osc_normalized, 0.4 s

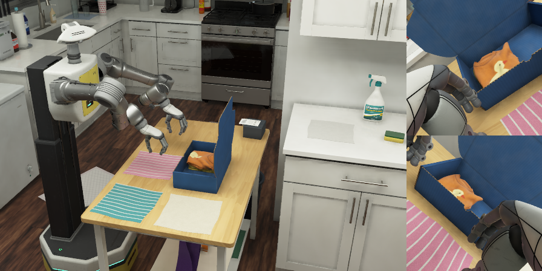R 501 -124 132, 0 0 -100, 99 11 0, 40, tips 14 23 134, 25 79 136, 6 78 135, -11 79 131. L 545 78 143, -2 0 -100, -100 3 2, 39, tips 14 -23 134, 25 -78 135, 7 -78 135, -11 -79 132. Base. Camera 1158 -2076 1245, -19 87 -45, 98 21 0

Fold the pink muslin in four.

[-0.182, 0.126, -0.137, 0.005, -0.001, -0.172, 0.23, 0.000, 0.000, 0.000, 0.000, 0.000, 0.000, 0.000, 0.000, 0.000, 0.000, 0.000, 0.000, -0.359, 0.131, -0.181, -0.002, -0.025, 0.002, 0.24, 0.000, 0.000, 0.000, 0.000, 0.000, 0.000, 0.000, 0.000, 0.000, 0.000, 0.000, 0.000, 0.000, 0.000, 0.000]
